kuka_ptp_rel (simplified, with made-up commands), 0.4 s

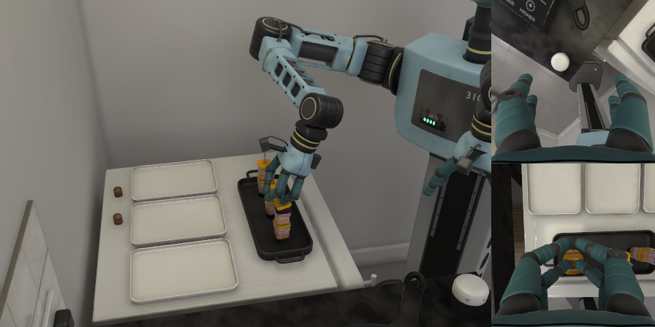R joints 111 49 -108 119 -103 87 16, 479 -210 142, 33 -24 -91, -59 -81 0, 6, tips 19 -12 129, 19 11 129, -19 10 129, -19 -11 129. L joints 119 47 -89 109 -64 104 -25, 398 164 284, 0 0 -100, 0 -100 0, 112, tips 19 66 131, 19 -66 131, -19 -66 131, -19 66 131. Torso joints 683. Base. Camera 1164 384 837, -59 -59 -56, -70 71 -1

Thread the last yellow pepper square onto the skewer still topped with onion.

R: PTP_REL {A1 -0.69, A2 0.05, A3 -0.32, A4 0.15, A5 -0.82, A6 -0.43, A7 0.37}
R: GRIP(0.0)
R: SET_thumb({thumb_x 0.0, thumb_y -0.4, thumb_z 1.2})
R: SET_index({index_x 0.0, index_y 1.6, index_z 1.6})
R: SET_middle({middle_x 0.0, middle_y 1.9, middle_z 1.1})
R: SET_ring({ring_x 0.0, ring_y -2.2, ring_z 1.7})
L: PTP_REL {A1 0.01, A2 -0.02, A3 0.00, A4 -0.05, A5 0.01, A6 0.02, A7 -0.02}
